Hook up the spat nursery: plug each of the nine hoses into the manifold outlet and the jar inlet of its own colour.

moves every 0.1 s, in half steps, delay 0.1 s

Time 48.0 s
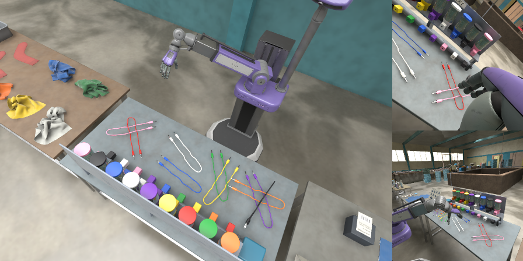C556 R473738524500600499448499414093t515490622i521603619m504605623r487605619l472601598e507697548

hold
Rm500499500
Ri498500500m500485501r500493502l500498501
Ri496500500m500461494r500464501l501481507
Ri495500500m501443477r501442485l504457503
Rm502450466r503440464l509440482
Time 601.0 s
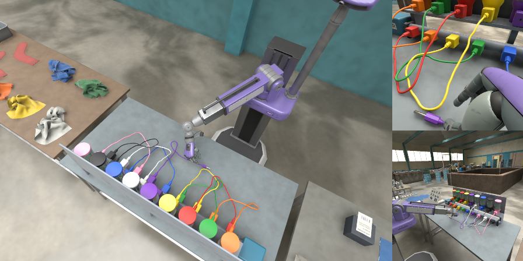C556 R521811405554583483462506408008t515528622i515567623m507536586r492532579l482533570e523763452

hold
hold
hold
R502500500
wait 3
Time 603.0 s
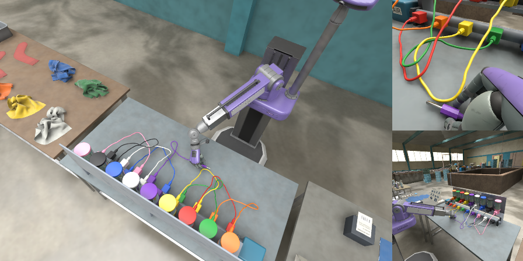C556 R530824402551585486464507407006t515529622i516565623m506536587r492532578l482532570e531772448

hold
hold
R500502502500500498500t500501500i500499500
R500502500t500505500i501496499
Ri501495499
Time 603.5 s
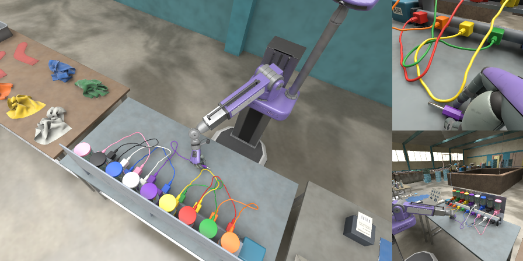C556 R531824401551585486463507407006t515530622i515565623m506536587r492532578l482532570e532772448

Rt500504500i500498499
Rt499504500i499503500
Rt500504498i499502500m500500499
Rt501513495i501492499m500499496r500499496l501499497
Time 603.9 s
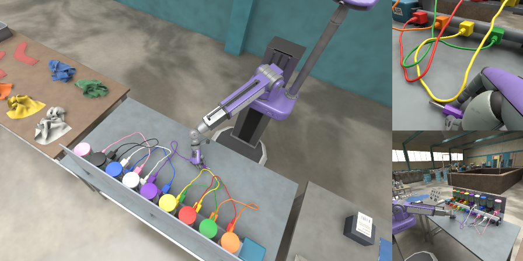C556 R531824401552584486464507407000t515534622i516562622m506536587r492532578l482532570e532773448

Rt503520491i503483495m500498496
Rt502520491i503481494m500498496r500499496l502499496
Rt502520491i503480494m500498496r500499496l502500496
Rm500498496r500499496l502500496
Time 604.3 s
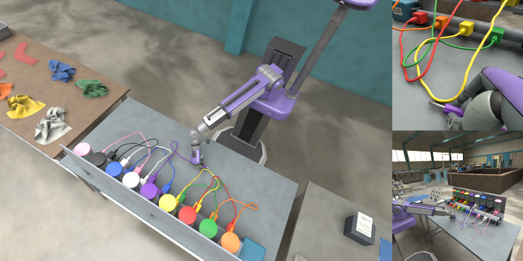C556 R531824401552584486464507407000t515538620i516562622m506534583r492531575l483531567e532773448

Rm500499496r500499496l501499496
Rt503520491m500499496r500499496l501499496
Rm500499496r500499496l500499496
Rm500499496r500499496
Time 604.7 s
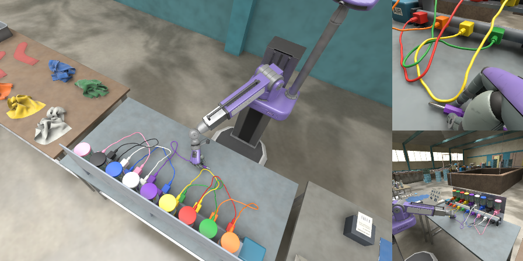C556 R531824401552584486464507407000t515537621i516561622m506533578r492529571l484530562e532773448

R498498504t504529485i505471488m500499496r500499496l500500498
R495494508t505531483i506469487m500500496r500500496l500501499
R489486513t505531484r500500496l500501499
R484474519t504524490i504477492m501500497r500500496l500501498
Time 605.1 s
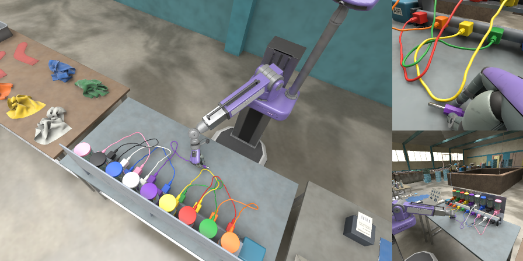C556 R530824402552584486464507407000t515538621i516561622m507532572r492529566l483530558e531772448

R478458522t503517494i503485495m501500497r500500496
R476442522498504500500
R472426518498514500500i503483495r500500499l501500501
R473410508500528500500
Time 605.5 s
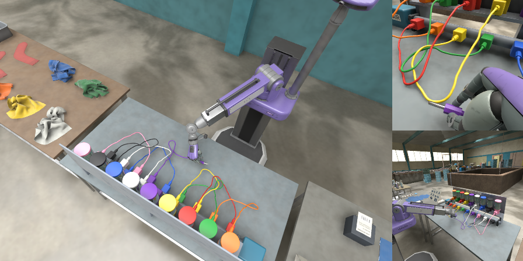C556 R526815406551584485462507408000t515538621i517562622m507532569r492529563l483531556e529766452

R470404494500544502500t503518492i502481494
R467402481500558504500t503521490i503477492m499501501
R464410471500568506500t504525488i504473490
R459422462500574506500t505528485i505470488
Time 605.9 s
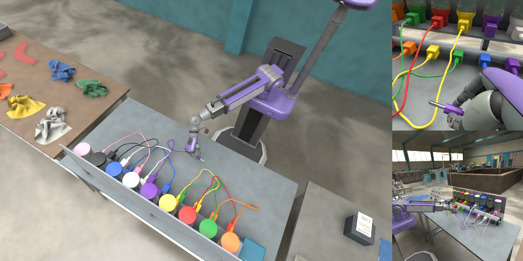C556 R519796404543585470435506425000t514538621i516562622m507532570r492528564l483531556e533751455

R453440456500576506500t506531483i506467486
R450454452500576506500t506534480i506464483
R448466446501574506500
R447478443501574506500t507534480
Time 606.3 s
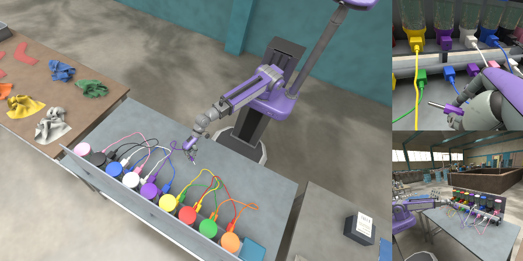C556 R509785395521586454406505466000t514539621i517562622m507533570r492528564l483531556e543740447

R443488441501574506500
R441494439503574506500
R435496434503570506500
R430496430503564506500
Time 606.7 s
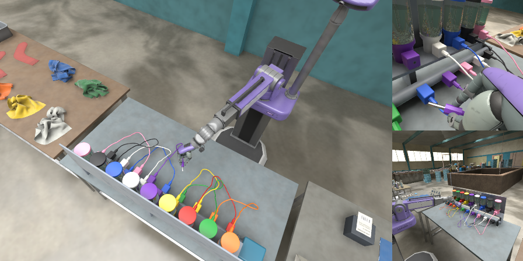C556 R496783383495588452401502515000t514539621i517562622m507533570r492528564l483531556e545738428

R430502428504550504500
R434510428502534502500
R445518435502520502500
R458524446
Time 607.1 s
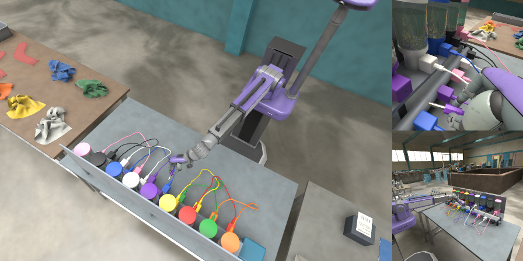C556 R482784369479588457410500544000t514539621i517562622m507533570r492528564l483531556e537739403

R473522462500504500500t507531482i505468486
R484516475t506524488i503476492m500499499r499500498
R493508487t505517493i502484495l501500500
Ri500483495
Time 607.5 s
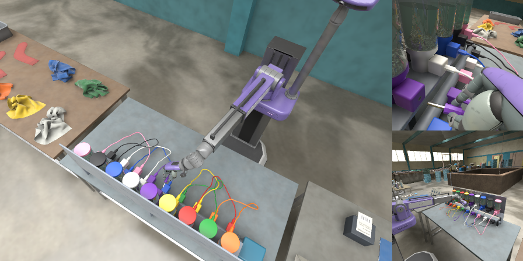C556 R477788362478588459412500547000t515539621i520562623m507532570r492528564l483531556e530743392

Rr500500499l500500501
hold
R500498502
hold
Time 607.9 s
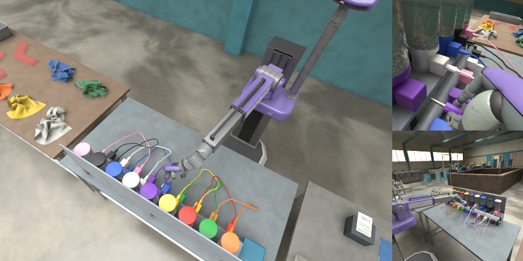C556 R477788362478588458412500547000t517539622i516563622m507532569r492528563l483531556e530743392

hold
hold
R500496504
hold
Rt502516493m500501501l501500501
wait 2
R502498498502500500500
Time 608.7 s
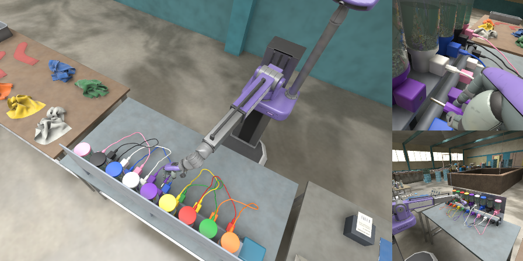C556 R476788362478588458412500547000t517539622i516563622m507533570r492528563l483531556e530743392

R502498494504500498500
R501498490504500498500t501516493
R499498492504500498500
R499498492504500498500
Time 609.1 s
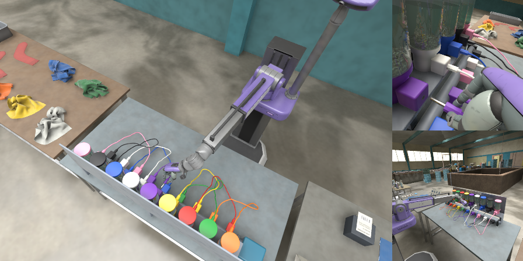C556 R477788360479589460412500547000t517539622i516563622m507533570r492528563l483531556e530743390

R499498492504500498500
R497498492
R495498492
R495496494
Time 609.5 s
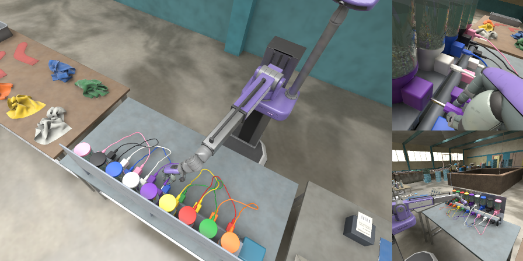C556 R476789358479590463412499547000t516539622i516563622m507533570r492528563l483531556e529742387

R495496494
R496498498494500501500
R496498500490502505500t500516493
R498498502487502507500
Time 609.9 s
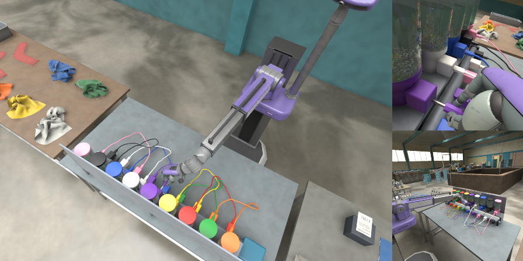C556 R475788357479590462412500547000t516539622i516563622m507533570r492528563l483531556e527742385

R498498500487502507500
hold
hold
R500496502
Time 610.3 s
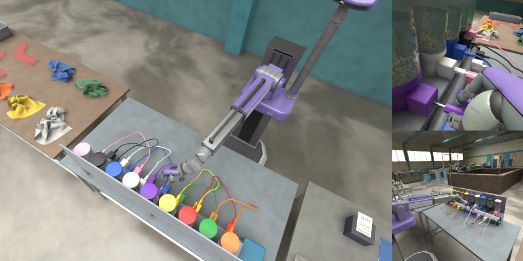C556 R474789356475586455412500548000t515539621i516563622m507533570r492528563l483531556e529745388

hold
hold
hold
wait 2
R498498498498502500500t502518492i504479494
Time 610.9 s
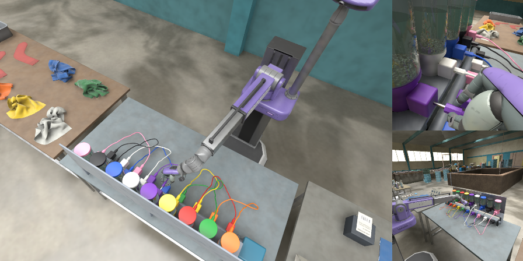C556 R474789356475586455412500548000t515539621i516563622m507533570r492528563l483531556e529745388

R497498494498506500500t502519491i504478493
R495496490500510500500
R497496488500512502500t503523489i503474491
R497496486500514502500t504527485i504470488
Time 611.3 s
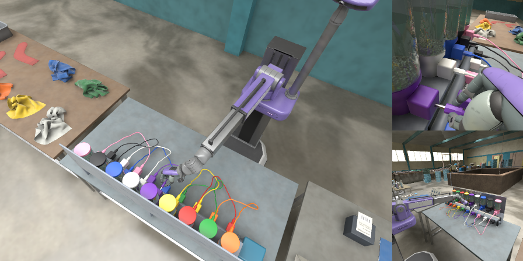C556 R473788355473586456415500553000t513539621i517563622m507533570r492528563l483531556e528745385

R497498484500514500500t507530483i506466486
R498498482500512500500t509534480i507462483
R499500482498508500500t511536477i508458479
R497502490500502500500t513537475i509457477
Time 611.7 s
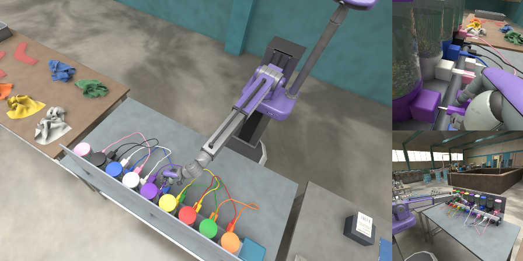C556 R473788353469586459420499560000t510540621i516563622m507533570r492528563l483531556e528745380

R498498498500494500500
R500498504500486500500
R501498508498482500500
R503498508498486500500
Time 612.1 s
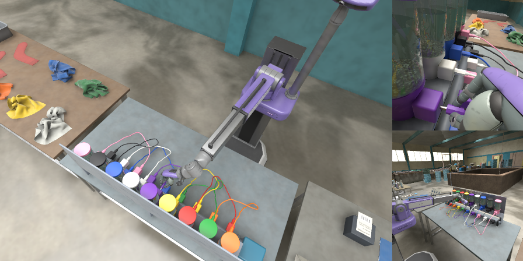C556 R473788353470586458418499557000t512541621i516563622m507533570r492528563l483531556e528745380

Rt511538474i509458478
hold
hold
Rt509533480i507465485m500499499l501500500
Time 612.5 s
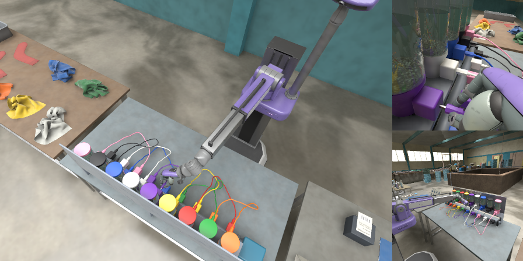C556 R473789354472586456415500553000t514540621i516563622m507533570r492528563l483531556e528745383

R502498504498500502500t507525486i504473490
R502498504500500500500t506518492i503482495
R501498506t505511495i500488497
R501498508t503507497i498492498
R503500516500498500500t502504499i499495499m500501502r499501500l501500502
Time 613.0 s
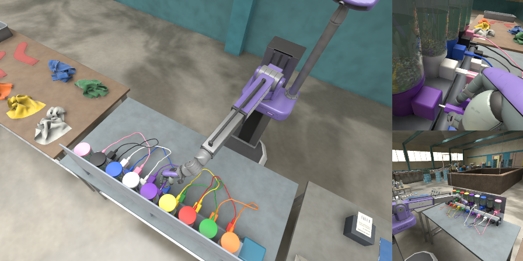C556 R473789354472586456415500553000t515539621i517564623m507532569r492528563l483531556e528745384

R506500521498496502500m500501504r499501502l501500504
R508502525496496502500t499505498m500501506r499501503l501500505
R506502523496496502500m500501505r500501503l500500505
R504502520496496502500t498505498i501497499m500501504r500501502l500500505
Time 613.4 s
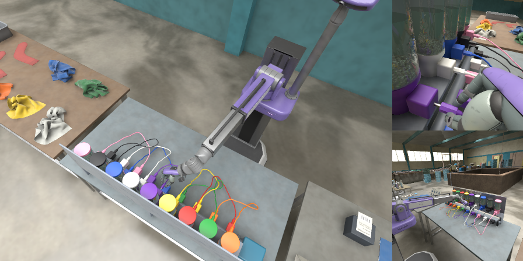C556 R474789356473585454414500551000t518537622i516563622m507533573r492529566l483531559e529746387

Rm500501504r500500502
R501500508498498502500t498504499r500500502l501501504
Ri500499500m500500503r500500502
Rm500500503
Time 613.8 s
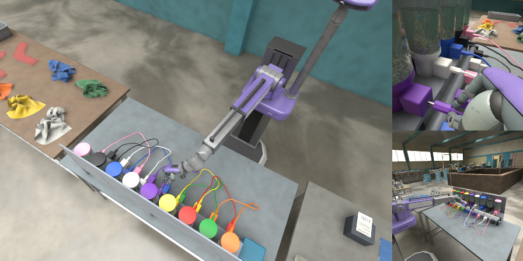C556 R475789359473584452413500549000t516539621i516561622m507534578r492530570l483531563e530746391

Rt500503500i500499500r499500501l500501502
Rl500500502
Ri500499500m500501502
R498498500t500508498i500494499
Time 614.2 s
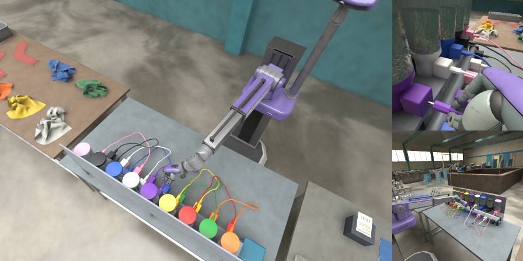C556 R475790359473583452413500549000t516539622i516560622m507534580r491530573l482531565e530747391

R496498496t501512495i502490497m500500498r500500497l501500499
R497500492502500498500t501517493i502486496m500499496r500499496l502500497
R497500488t503520491i503483494m500499496r500499496l502500496
R497500484t503522490i503480493m500499496r500499496l501500496
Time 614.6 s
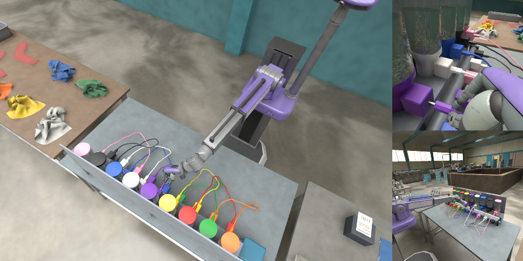C556 R475789358473584453413500549000t514541622i516559622m507534578r492530571l483531563e530746390

R498500482t504524488i504477491m500499496r500499496l501500497
R498502478t505527486i505474489m500499496r500499496l500500497
R496504476t506529484i506471487m500499496r500500496l500500497
R496504476m500499496
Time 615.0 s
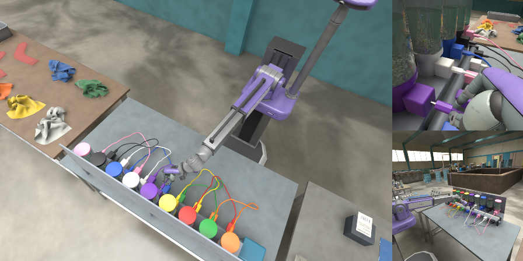C556 R475789357473584454413500550000t513542621i516559622m506534575r492528567l483531559e529746389

R494504473r500500497l501500499
R492504473m501499497r500500497
R490504475
R492504479
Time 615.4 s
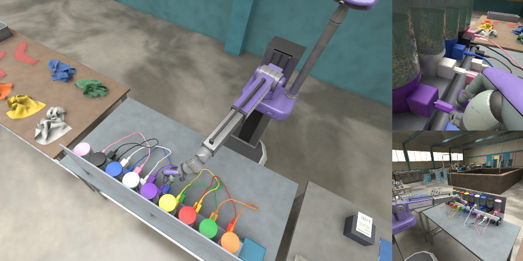C556 R474789356473584454413500550000t514543621i516560622m507533572r492528564l483531557e529746387

R492502479
R492500479
R494502477
R494502477
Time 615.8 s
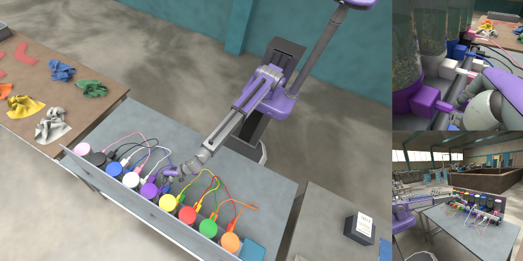C556 R473789355473584454414500550000t513543621i516560622m507533571r492528564l483531556e528746386

hold
hold
R497502492500498500500t505523488i505475490m500499500r500501500l500500502
R497502488498496502500t503503497i501493498m500501503r500500503l500501505
R497502492t502479501i500515502m499501508r499502510l500501511
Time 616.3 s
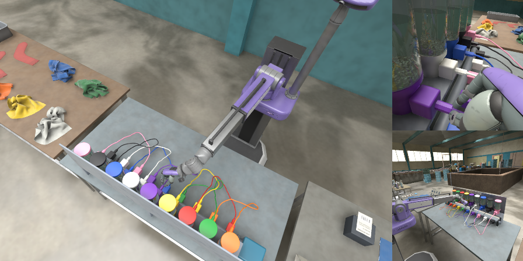C556 R474789355473585454414500550000t513543621i516560622m507533572r492529565l483531557e528746386

R500500500t502470501i499522501m499503513r499501508l500500508
R503492512t501469501i499524501l500500505
R510478527t500484500i500513500m500502506r500501503l500501502
R517460538t500496500i500503500m500501503r500501503l500501502
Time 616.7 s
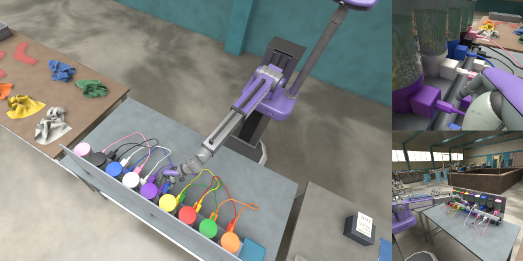C556 R474788356473584453413499549031t515513622i515582623m506536584r491530574l482531566e529746387

R521448542t500501500r500501503l500501502
R528440554m500500502r500501502l500501504
R535438563m500500501
R540438576r500500501
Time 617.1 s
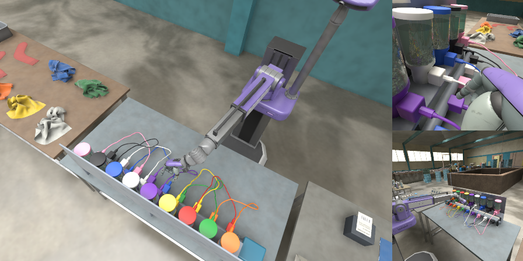C556 R478778365473584453413499549032t515512622i515583623m506536587r491531577l482532569e533738395

R543440582
R545440586
R545440584
R542446578
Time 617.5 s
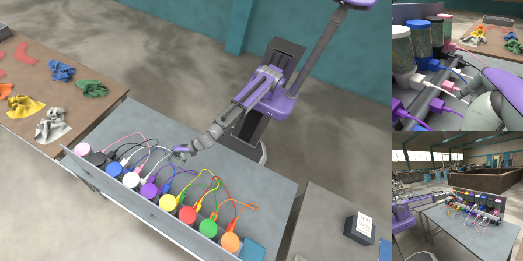C556 R487766381473584452413499549032t515513622i515583623m506536587r491531579l482532570e542728411

R536452569
R528466550
R517476534
R509488517
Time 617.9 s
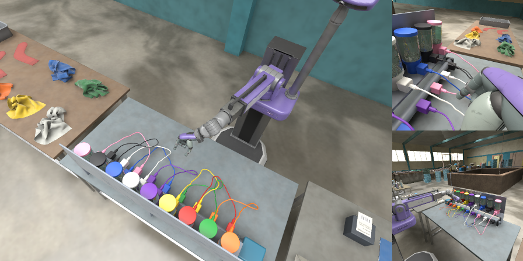C556 R494758393473584452413499549032t515513622i515583623m506536587r491531579l482532570e550720424

hold
hold
hold
hold
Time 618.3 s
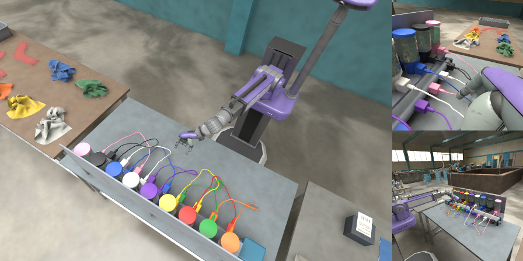C556 R495757394473584453413499549032t515513622i515583623m506536587r491531579l482532570e551719425

hold
hold
hold
hold
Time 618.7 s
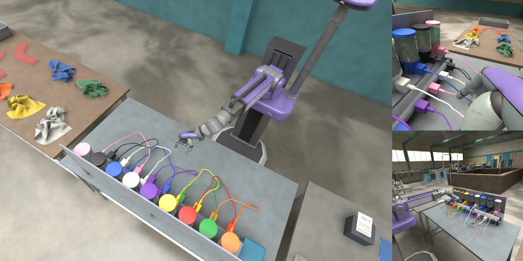C556 R495757394473584453413499549032t515513622i515583623m506536587r491531579l482532570e551719425

hold
hold
hold
hold
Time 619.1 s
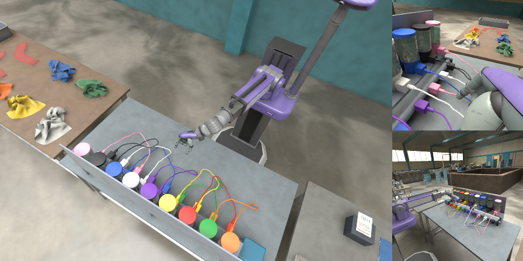C556 R495757394473584453413499549032t515513622i515583623m506536587r491531579l482532570e551719425

done
